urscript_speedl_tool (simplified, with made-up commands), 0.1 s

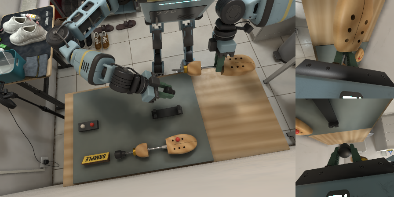R 18 649 270, 78 63 2, -13 13 98, 33. L 208 606 347, 2 90 -43, 4 -43 -90, 15. Base. Camera 787, -10 93 35, 99 10 0

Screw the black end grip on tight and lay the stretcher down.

right: speedl(in_tool([-0.028, 0.065, -0.084, 0.31, -0.66, -1.51]), a=5)
right: rq_move(202)
left: speedl(in_tool([0.000, 0.000, 0.000, 0.00, 0.00, 0.00]), a=5)
left: rq_move(255)
set_base([0.000, 0.000, 0.00])
